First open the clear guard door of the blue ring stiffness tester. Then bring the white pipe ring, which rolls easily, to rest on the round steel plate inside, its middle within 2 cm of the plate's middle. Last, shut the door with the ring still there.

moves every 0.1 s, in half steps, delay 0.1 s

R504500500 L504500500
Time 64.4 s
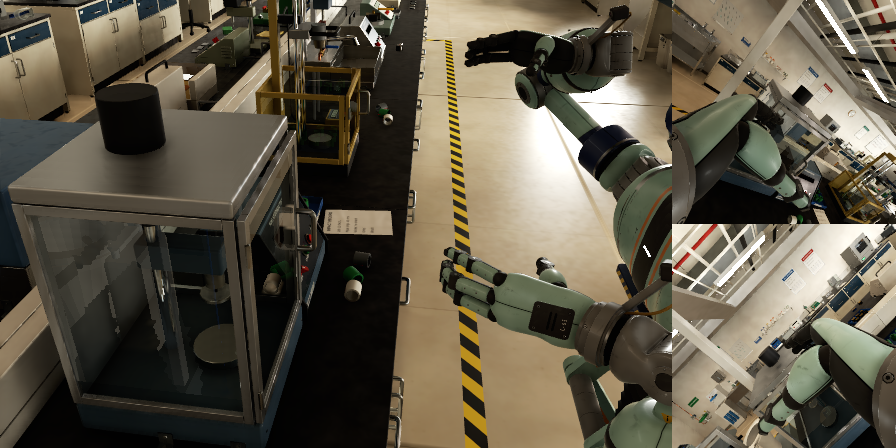C531 R566565490426511434433486573096t515488623i521606624m504606625r487607622e618600574 L546599392488518598599514509096t515512623i521394624m504394625r487393622e591674329

R504502498 L504502498
R504510498e490524500 L504510498e496514506
R504520498e490538500 L504522498e494526504
R504534500e492552500 L504534498e494538504
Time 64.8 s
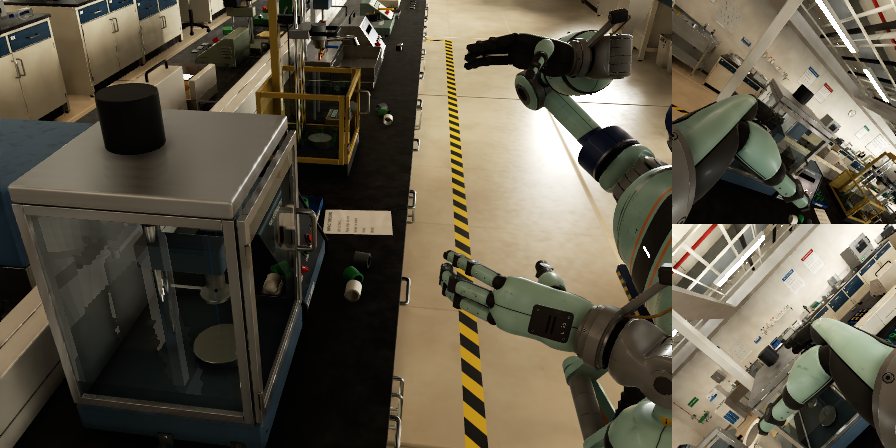C531 R566566490426511434433486573096t515488623i521606624m504606625r487607622e618601575 L546601392488518598599514509096t515512623i521394624m504394625r487393622e591675329

R504542498e492558502 L504542498e496546506
R504550498e492562504 L504550500e500554510
R504548498e492560502 L504548500e498552508
R504544500e492558502 L504544498e496548506
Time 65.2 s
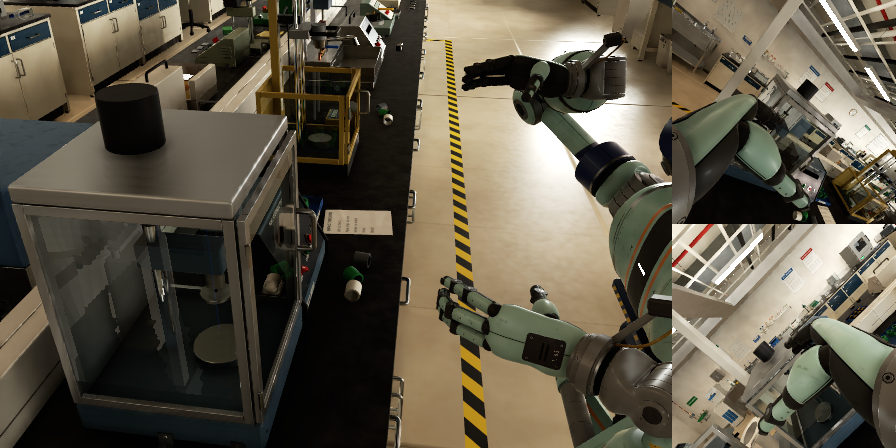C531 R566577490426511433433486573096t515488623i521606624m504606625r487607622e618610575 L546611392489518598599513509096t515512623i521394624m504394625r487393622e592684330

R504540500e492558502 L504542498e496546506
R504538498e490554500 L504540498e494544506
R504538498e490554500 L504538498e494542504
R504540498e492556500 L504540498e496544504
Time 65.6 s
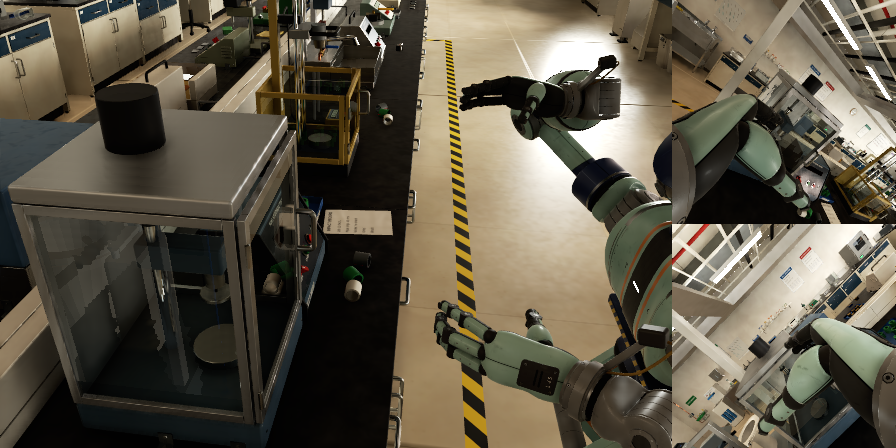C531 R566586490426511433433486573096t515488623i521606624m504606625r487607622e618619575 L546620392489518598599514509096t515512623i521394624m504394625r487393622e592694330

R504542498e492556502 L504542498e496546504
R504542500e492556502 L504542500e496546506
R504538500e492554502 L504538500e494542504
R504538500e492554500 L504540500e496544504
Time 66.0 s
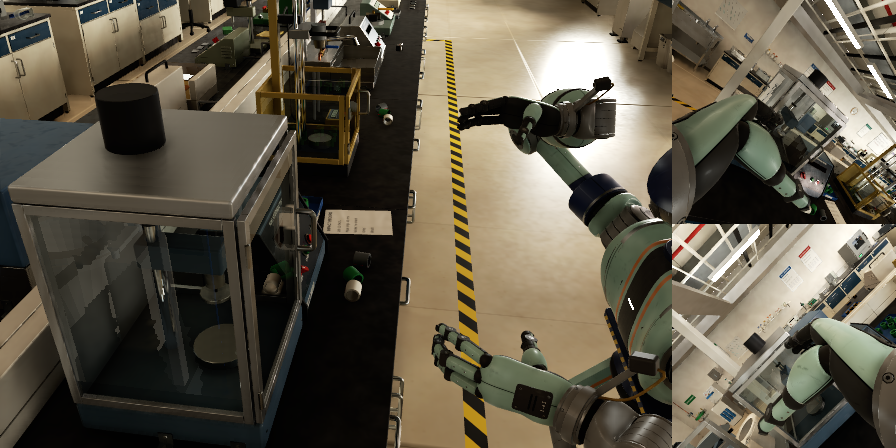C531 R566595490426511434433486573096t515488623i521606624m504606625r487607622e618628575 L547629392489518598599513509096t515512623i521394624m504394625r487393622e592703330

R504540498e490554500 L502540498e496544504
R504540498e490554500 L502540498e496544506
R504538498e492552500 L504538498e496542506
R504538498e492552500 L504538498e496542504
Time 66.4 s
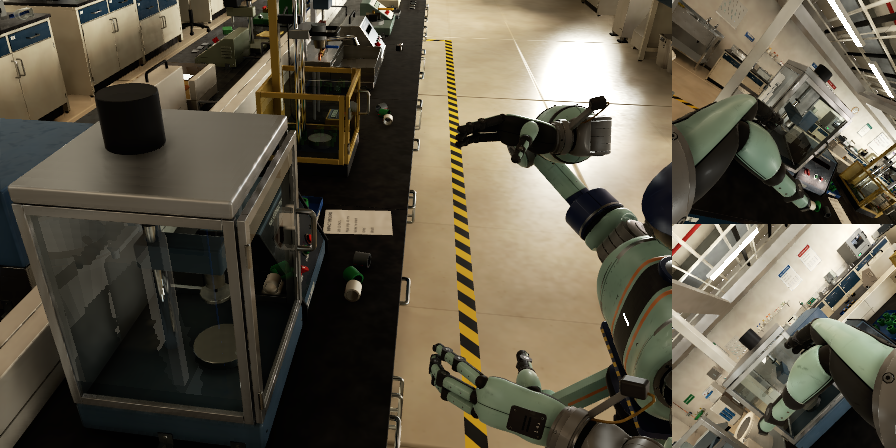C531 R566603490426511434433486573096t515488623i521606624m504606625r487607622e618637575 L546638392489518598599513509096t515512623i521394624m504394625r487393622e592712330

R504538498e492552500 L504538498e494542504
R504532500e492552500 L504534498e492538502
R504522500e490544498 L504524500e490528500
R504510498 L504510500e492514502
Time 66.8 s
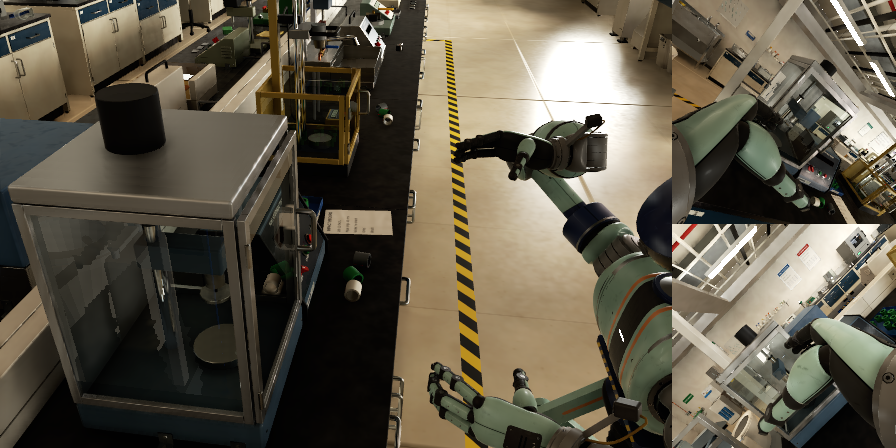C531 R566611490426511434433486573096t515488623i521606624m504606625r487607622e618645575 L546646392489518598599513509096t515512623i521394624m504394625r487393622e591720330

hold
hold
hold
hold
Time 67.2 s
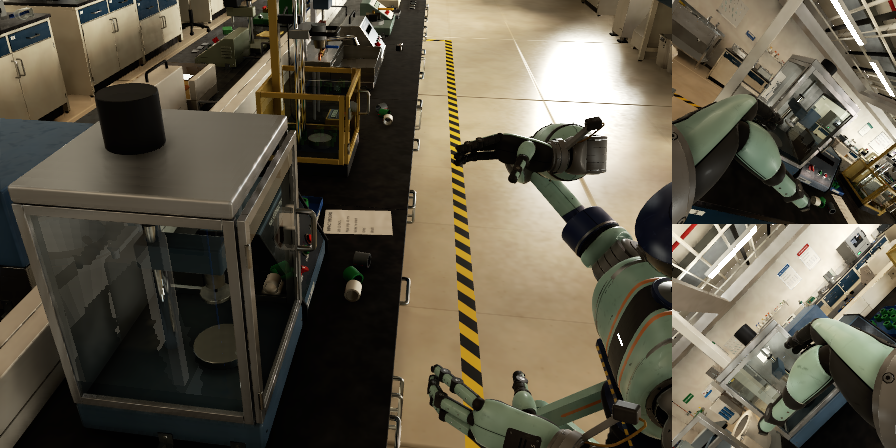C531 R566612490426511433433486573096t515488623i521606624m504606625r487607622e617647574 L547646392489518598599514509096t515512623i521394624m504394625r487393622e591721329

R498510510502498498500t500502501i500498501m500498500r500498500 L498500510t500498501i500502501m500502500r500502500
R489520522506496494500t500505501i500495501m500495500r500495500 L491500524500500498500t500495501i500505501m500506500r500506500
R478534539513492489500t500504501m500495500 L482498543500500496500t500492501i500508501m500509500r500509500
R468546551515488485500t500504501i500495500m500495500r500495500 L473498559500500496500t500490500i500509500m500510500r500510500
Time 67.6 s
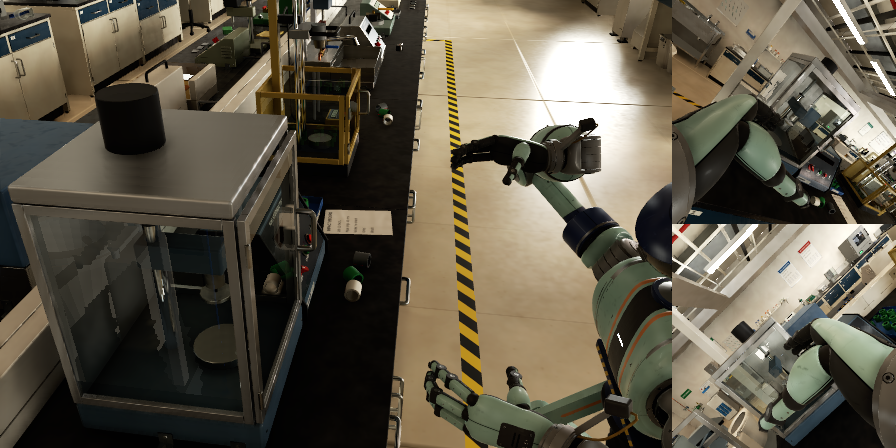C531 R564615493428515433431486571096t515492624i521602625m504603625r488603622e620650576 L545646396489518598599512509095t515508624i521399625m504398625r488397622e590721330

R459556560519484481500t500505500i500496500m500495500r500495500 L465498573500498494500t500490500i500510500m500510500r500510500
R455562566521484479500t500505501i500498500m500499500 L460498580500496494500t500490500i500510500m500511500r500510500e446476534
R453566568521482479500t500511501i500495501m500498500 L458498582498492494500t500489500i500510500m500511500r500511500e438476545
R451568566521482479500t500499500i500499500m500499500 L460498584498488492500t500494500i500505500m500505500r500505500
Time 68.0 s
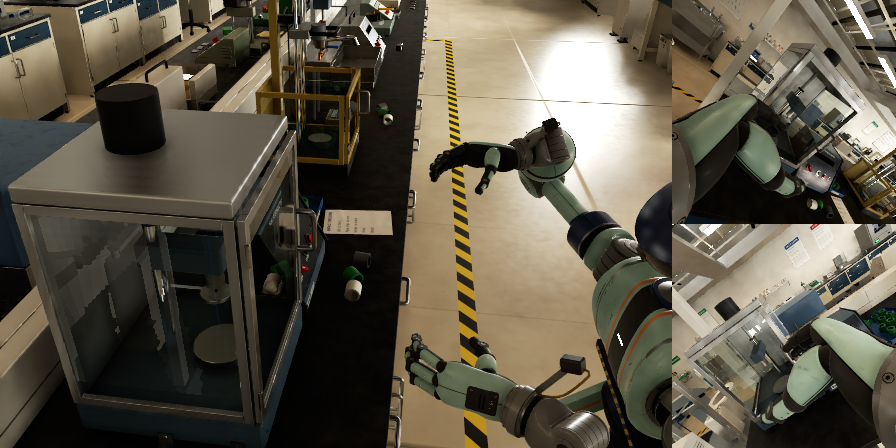C531 R556628505439534429422487561086t515497625i521597625m504599625r488598622e631662584 L537646411488519597599508510069t515496624i521412625m504411625r488411622e582715332

R451568564521482481500t500505500i500496500m500497500 L460498586498486492500t500495500i500505500m500505500r500505500
R451568562521482481500t500496499i500502500m500499500 L460498586498482494500i500502500m500501500
R451572560521482483500i500502500 L460498586498478494500t500491500i500505500m500503500
R451574558521482483500 L462498588498476496500t500499500i500501500
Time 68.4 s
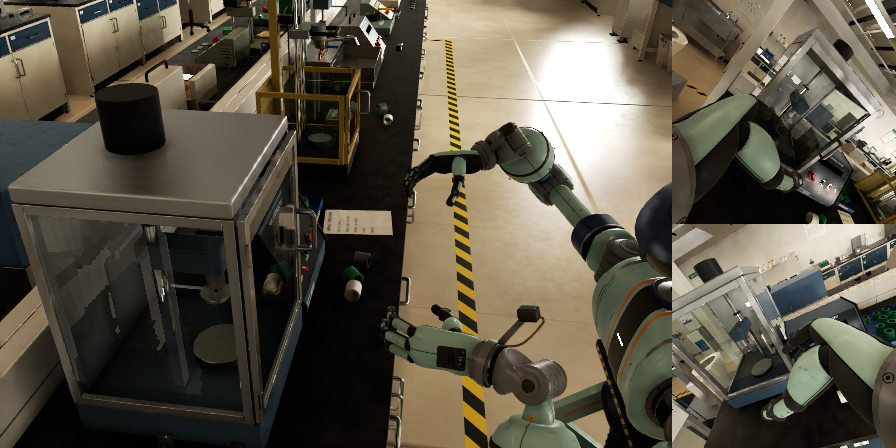C531 R545643518455553428413491548081t515500625i521596626m504597625r488597622e639669586 L527646429479522595598503521057t515489624i521417625m504417625r488417622e569708344

R453574558521482485500 L464498588496474496500t500494500i500504500m500503500
R453574556519482487500 L466498589496472496500t500503500i500499500m500501500
R454576554517482489500 L466498589496470496500
R454580554514482491500 L466500591496470496500m500499500
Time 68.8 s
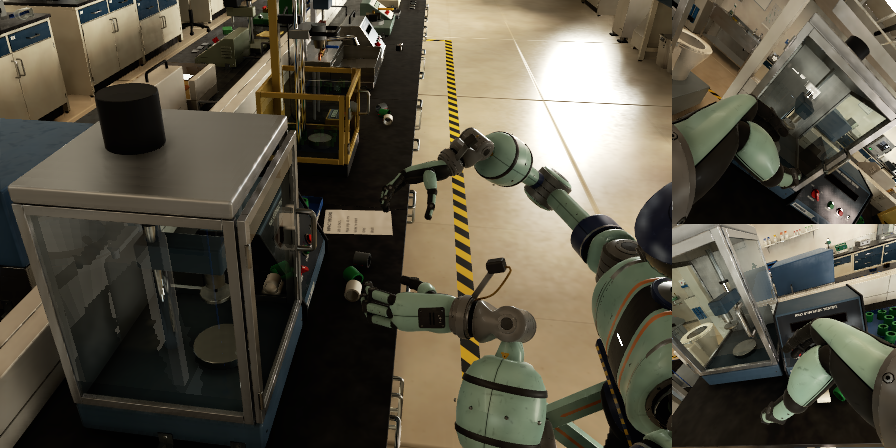C531 R535659530471566431407495535084t515497624i521597626m504597625r488597622e638673586 L519646447462525589592501539051t515486624i521419625m504419625r488417622e558701362

R458580554512484495500e466518492 L468500591496468496500
R460580554512486499500e468520495 L470500593498468498500
R462580552510488502500e470522493 L472500593498466498500e486444587
R464584552508490504500 L472504593496466498500e491422576
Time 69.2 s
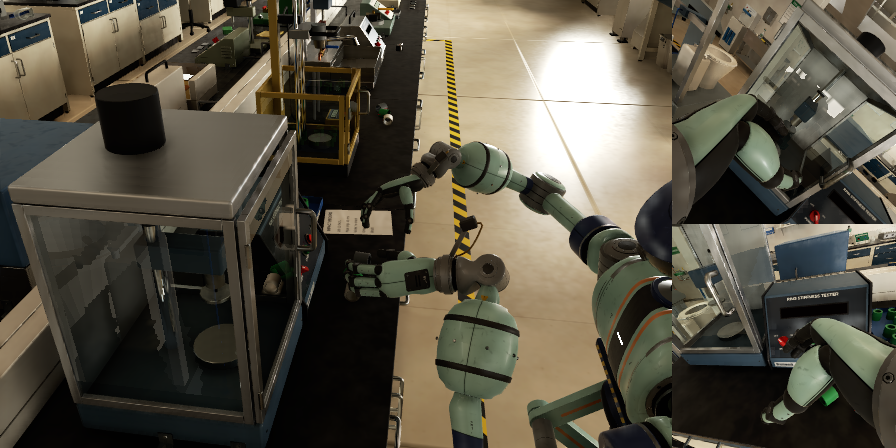C531 R526676542481573435403496524084t515497624i521597626m504597625r488597622e635676586 L511647466444528578581499559055t515488624i521418625m504418625r488417622e552693385

R464582554506492508500 L470498591496466498500e498424582
R468582555504492510500e470534491 L472500591498468498500e511446603
R472578553501494512500 L476502585498472498500e518452595
R476562547499496514500 L481496573498476500500e521440577
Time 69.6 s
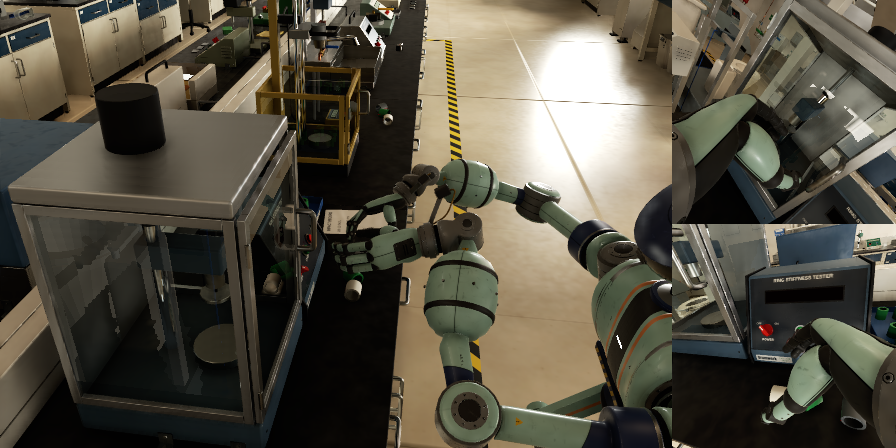C531 R518694553482574435402491517084t515497624i521597626m504597625r488597622e633683585 L503648485427531561564500576055t515488624i521418625m504418625r488417622e552678403

R487554533500498510500 L486504549498482500500e519460557
R491530522500500508500 L491498530500488500500e516474543
R498516510 L495502514500494498500e509494522
hold
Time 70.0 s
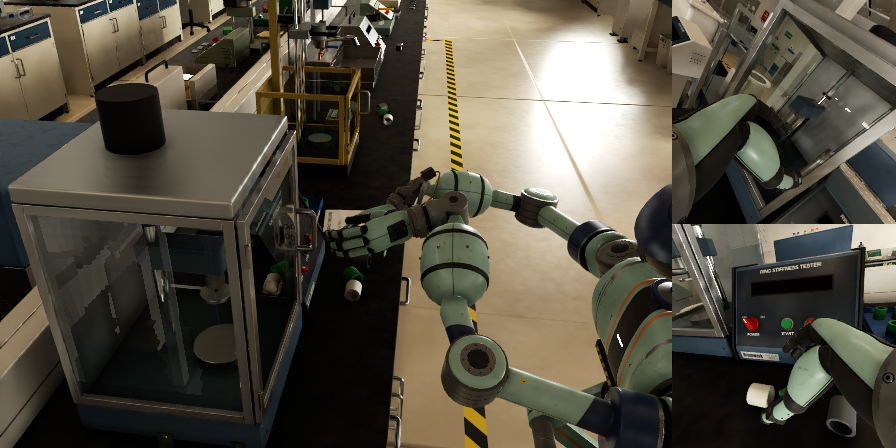C531 R515703560477572435403484516084t515497624i521597626m504597625r488597622e632687585 L500648494420531552555500584055t515488624i521418625m504418625r488417622e556667417

hold
hold
hold
R502498500
L506498498
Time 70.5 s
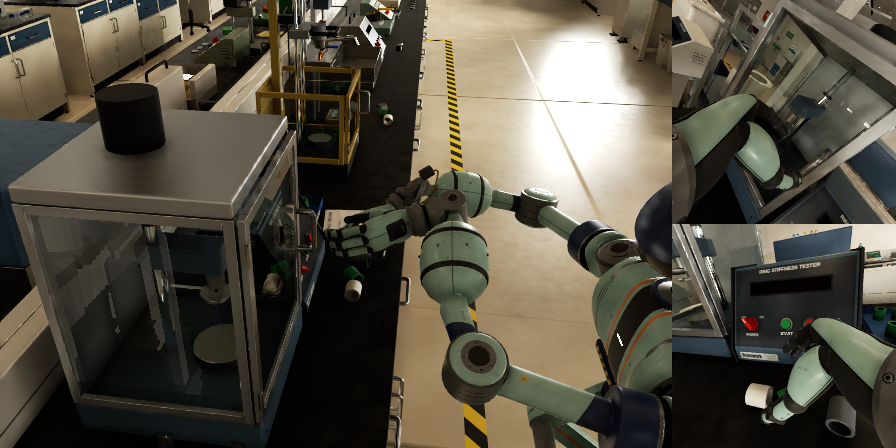C531 R514703560477572435403484516084t515497624i521597626m504597625r488597622e632687585 L499648495421532552555500584055t515488624i521418625m504418625r488417622e556667417

hold
L506496498
hold
hold
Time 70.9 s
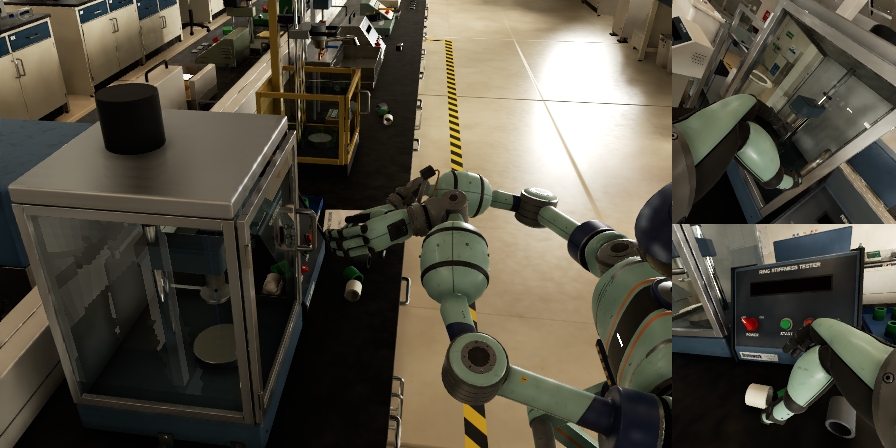C531 R514703560477572435403484516084t515497624i521597626m504597625r488597622e632687585 L500648494421532552555500584055t515488624i521418625m504418625r488417622e556667417

hold
L494502508t500496500i500503500m500504500r500503500e502496502
L481508517t500495500i500505500m500505500r500505500e506484508
L465514530t500495500i500505500m500505500r500505500e511480517
L452518536500502500500t500496500i500505500m500505500r500505500e515480529
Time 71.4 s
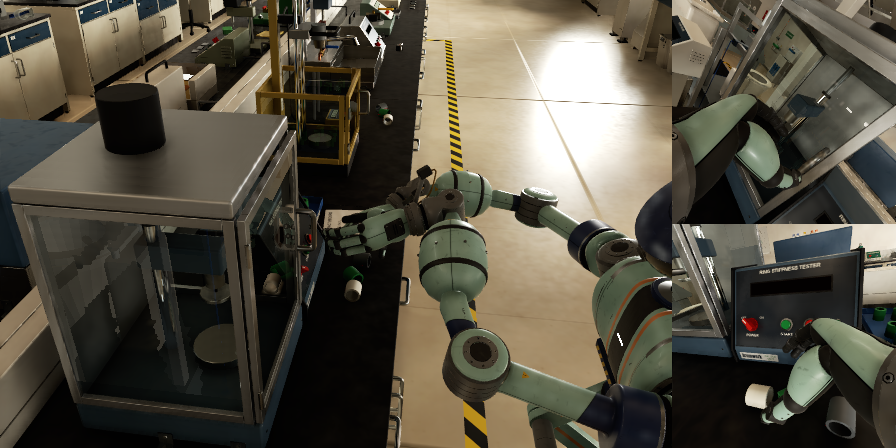C531 R514703560477572435403484516084t515497624i521597626m504597625r488597622e632686585 L498648496420532552555500584049t515485624i521421625m504421625r488420622e557664418

L450518536t500496500i500505500m500505500r500505500e518478535
L457518530t500496500i500505500m500505500r500505500e520482539
L465512522t500496500i500505500m500505500r500505500e520492539
L475508517t500496500i500505500m500505500r500505500e516504535
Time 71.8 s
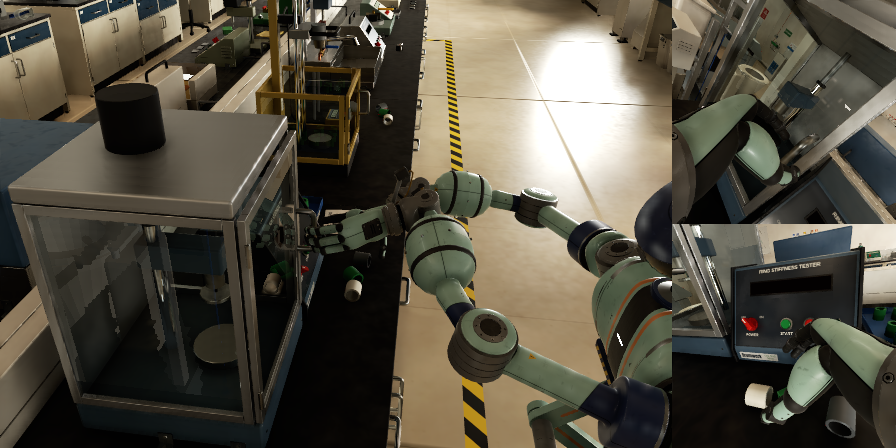C531 R514703560477572435403484516084t515497624i521597626m504597625r488597622e632686585 L487653504421532552555500584038t515481624i521427625m504428625r488426622e560659423

L490506508t500496500i500505500m500505500r500505500
L500502502t499496500i500505500m500505500r500505500
Lt499496500i500505500m500505500r500505500
Lt500496500i500505500m500505500r500505500
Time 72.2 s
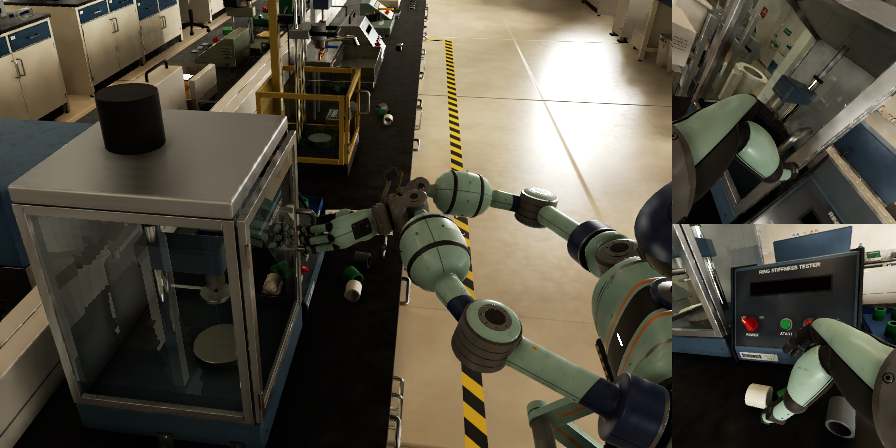C531 R514703560477572435403484516084t515497624i521597626m504597625r488597622e632686585 L484654506421532552555500583027t515476624i521433625m504434625r488432622e562658427

Lt500495500i500505500m500505500r500505500
Lt500495500i500506500m500505500r500505500
Lt500495500i500506500m500505500r500505500
Lt500495500i500506500m500505500r500505500
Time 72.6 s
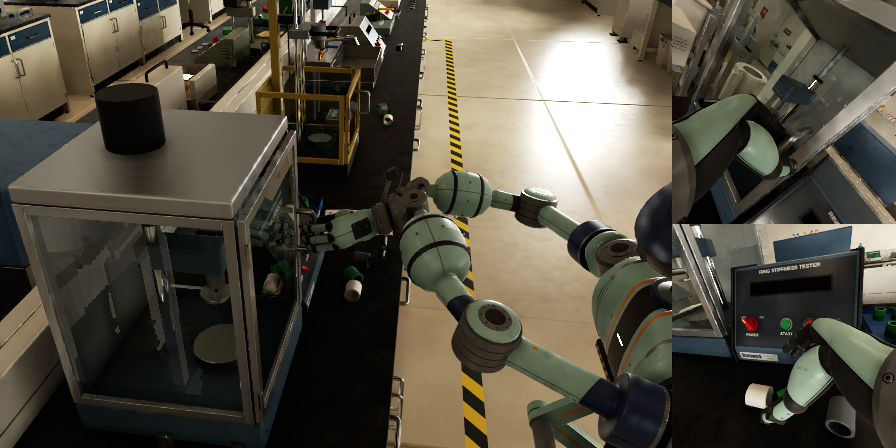C531 R514703560477572435403484516084t515497624i521597626m504597625r488597622e632687585 L484654506421532552555500583016t515471624i521440626m504440625r488439622e562658427

Lt500495500i500506500m500505500r500505500
Lt500495500i500506500m500505500r500505500
L504498498t500495500m500505500r500500499
Lt500495500
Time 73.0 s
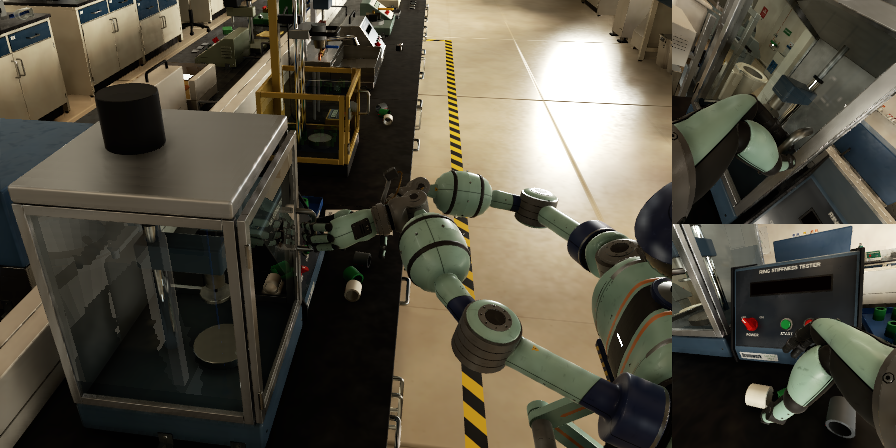C531 R514703560477572435403484516084t515497624i521597626m504597625r488597622e632687585 L483654506421532552555500583003t515465625i521447626m504446626r487444622e562658427

Lt500495500
Lt501491497i499509497m500502499r500501500
Lt503474488i498519492m500507496r500503499
Lt506461476i497528485m501511493r501505498
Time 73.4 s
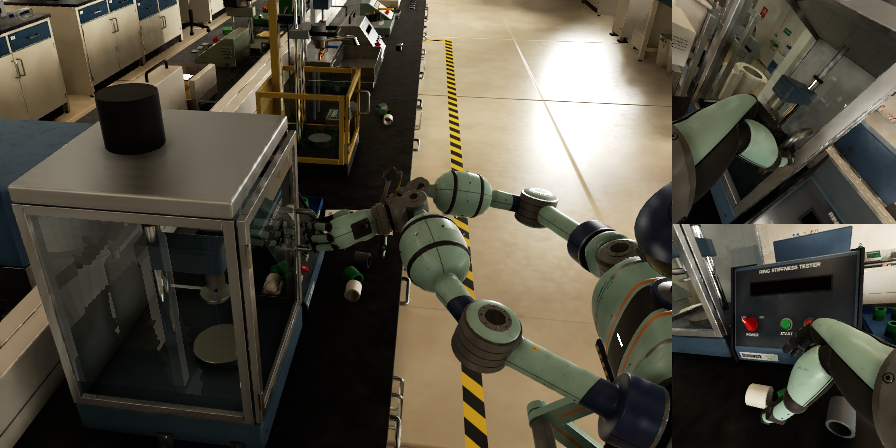C531 R514703560477572435403484516084t515497624i521597626m504597625r488597622e632687585 L483654506421532552555500583000t515461625i521448626m504450625r487443621e562658427

Lt506459474i497529484m501511493r501506498
Li496528484m500510494
hold
Lr500506498
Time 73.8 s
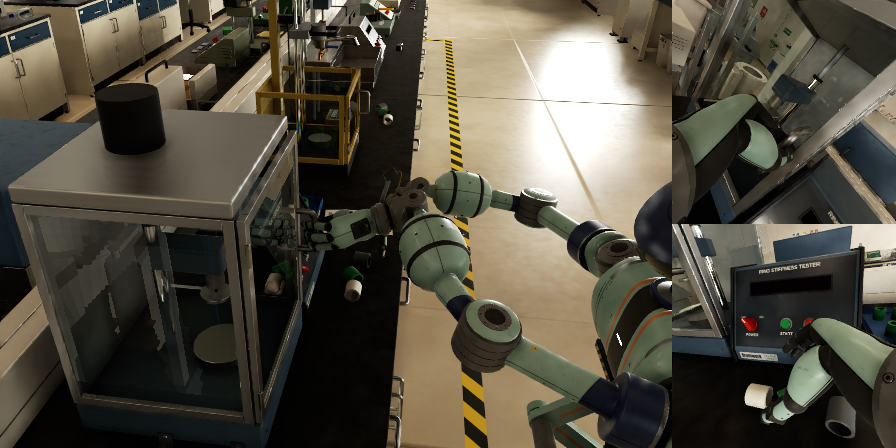C531 R514703560477572435403484516084t515497624i521597626m504597625r488597622e632687585 L483654507421532552555500583000t515458623i521450625m505454623r488444621e562658427

hold
hold
R500506492t500503500i500498500m500496500r500497500 L514496493500502500500r501507497
R497516484t500505500i500496500m500495500r500495500 L523496489500504500500
